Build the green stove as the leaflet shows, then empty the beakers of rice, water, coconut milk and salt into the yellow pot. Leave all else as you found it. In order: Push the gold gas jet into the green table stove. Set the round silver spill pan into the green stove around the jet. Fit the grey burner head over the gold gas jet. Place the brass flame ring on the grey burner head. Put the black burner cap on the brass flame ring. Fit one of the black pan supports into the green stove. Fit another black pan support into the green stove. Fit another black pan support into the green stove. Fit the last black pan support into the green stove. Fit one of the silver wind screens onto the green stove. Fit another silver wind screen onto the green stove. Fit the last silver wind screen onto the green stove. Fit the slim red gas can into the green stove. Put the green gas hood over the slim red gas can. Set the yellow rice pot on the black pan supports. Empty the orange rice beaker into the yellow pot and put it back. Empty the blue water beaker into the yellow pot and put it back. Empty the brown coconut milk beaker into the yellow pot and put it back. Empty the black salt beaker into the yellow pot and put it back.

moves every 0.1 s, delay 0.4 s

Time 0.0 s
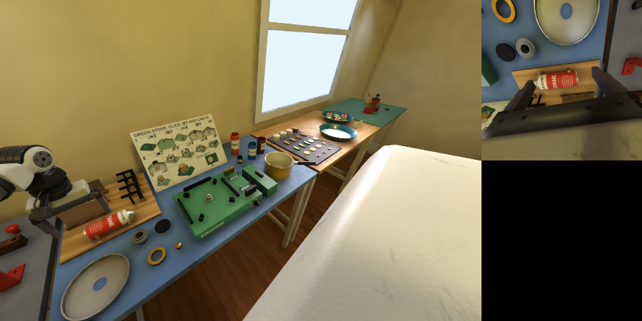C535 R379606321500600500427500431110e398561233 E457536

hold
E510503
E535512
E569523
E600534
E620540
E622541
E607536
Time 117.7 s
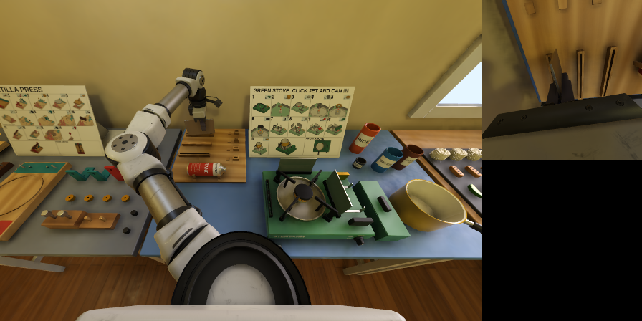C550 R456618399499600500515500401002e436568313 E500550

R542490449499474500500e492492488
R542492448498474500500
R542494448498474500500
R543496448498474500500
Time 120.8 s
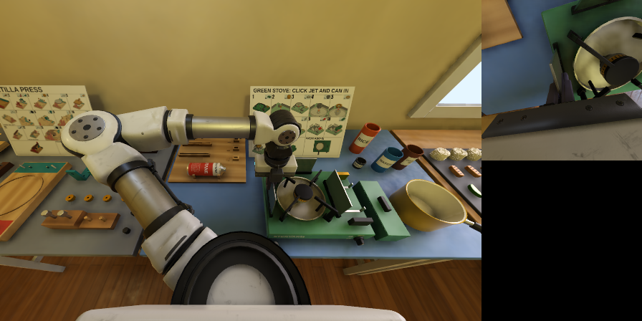C550 R522613318500600493600500500002e433550306 E500550

R500500500
hold
R499501502
R499503504500501500500
R500506503502501500500
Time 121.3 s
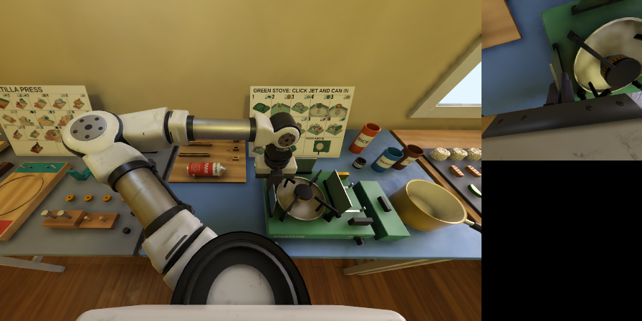C550 R522615318500600493600500500002e433550306 E500550

R500507500504500500500
R500508499505500500500
R500508499503500500500
R500505499502500500500
hold
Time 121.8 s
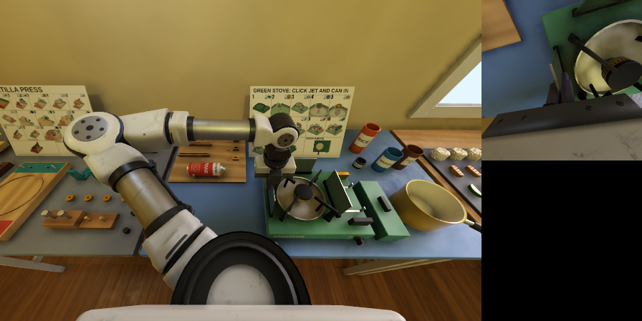C550 R522616319500600494600500499002e433551306 E500550

hold
R500500500500500500540
R500500500500500500540
R500500500500500500540
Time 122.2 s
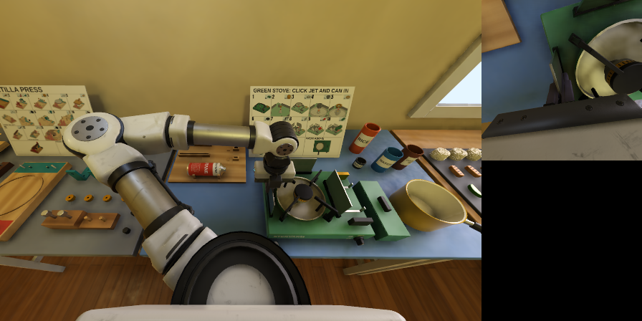C550 R522619319500600499600500500002e433551306 E500550

R500500500500501500540
R500500500500501500540
R500500500500500500540
R500500500500499500540
R500500500500500500534
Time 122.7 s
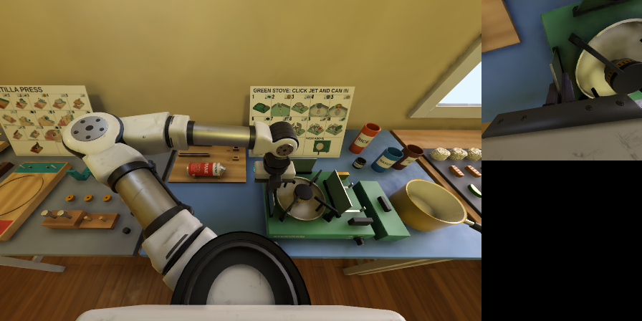C550 R522619319500600499600500500011e433551306 E500550

hold
hold
hold
hold
